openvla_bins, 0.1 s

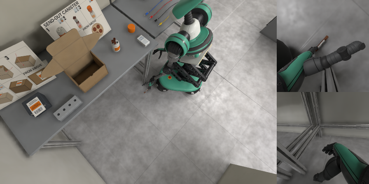R 234 -473 1851, -45 72 53, -71 -65 27, 85, tips 15 -3 124, 21 96 126, 4 97 126, -12 97 122, -28 97 106. L 104 -135 1915, -53 -34 77, -28 -79 -55, 96, tips 123 -7 35, 27 -144 97, 2 -161 91, -8 -139 103, -38 -124 85. Base. Camera 1846, 2 -33 -94

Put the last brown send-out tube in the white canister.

128 128 128 128 128 128 226 128 128 128 128 128 128 128 128 128 128 128 128 128 128 128 128 128 128 129 127 124 254 128 128 128 128 128 128 130 129 130 126 125 125 128 128 128 128 128 128
